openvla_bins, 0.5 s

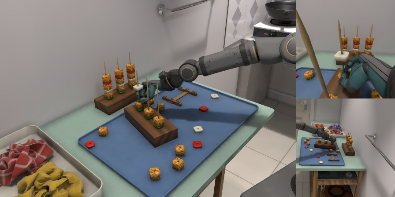R -34 13 961, -57 82 6, -51 -42 75, 0, tips 16 30 88, 17 44 89, 5 38 53. Base. Camera 578, -5 -86 -51

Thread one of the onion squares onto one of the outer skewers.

128 128 128 128 128 128 0 127 126 130 127 129 128 128 127 132 128 128 128
